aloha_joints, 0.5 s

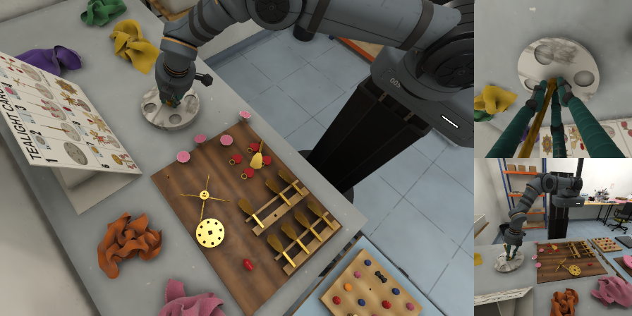R joints -5 63 80 58 -29 30 -52, 471 -489 46, 3 -34 -94, -7 94 -34, 27. Torso joints 861. Base. Camera 703 23 700, -35 -29 -89, -75 66 8
[-0.083, 1.101, 1.402, 1.006, -0.508, 0.517, -0.903, 0.21, 0.861, 0.000, 0.000, 0.000]

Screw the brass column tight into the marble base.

[-0.090, 1.075, 1.437, 0.919, -0.598, 0.629, -0.749, 0.14, 0.861, 0.000, 0.000, 0.000]
